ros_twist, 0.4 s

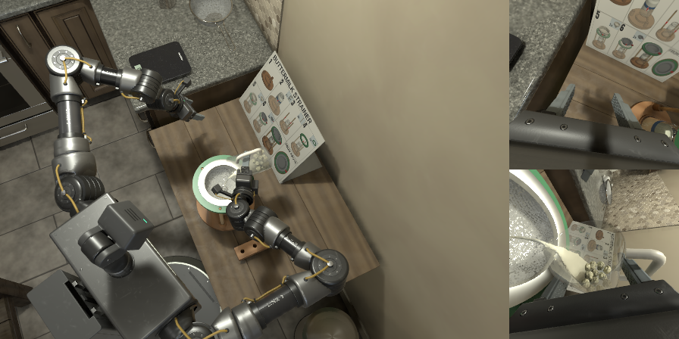R 527 78 294, 70 64 -33, 21 26 94, 83. L 543 383 236, 53 -5 -85, -9 -100 0, 68. Base. Camera 147 -336 1592, 27 27 -92, 75 -66 3

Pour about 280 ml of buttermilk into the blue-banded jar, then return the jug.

right_twist: {linear: {x: 0.007, y: 0.001, z: -0.003}, angular: {x: 0.05, y: 0.14, z: 0.00}}
right_gripper: {position: 0.074}
left_twist: {linear: {x: 0.000, y: 0.000, z: 0.000}, angular: {x: 0.00, y: 0.00, z: 0.00}}
left_gripper: {position: 0.068}
cmd_vel: {linear: {x: 0.000, y: 0.000}, angular: {z: 0.000}}
